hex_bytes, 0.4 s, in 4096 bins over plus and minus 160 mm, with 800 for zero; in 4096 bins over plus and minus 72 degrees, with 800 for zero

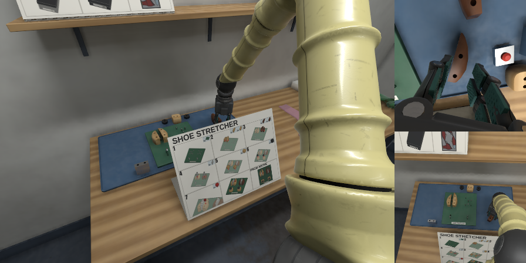R 124 559 730, 0 100 -1, 100 0 -7, 39. Base. Head -31 39. Camera 639, 0 63 77, 100 0 0

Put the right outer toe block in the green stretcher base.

7DD7EB905800800800902800800800800800
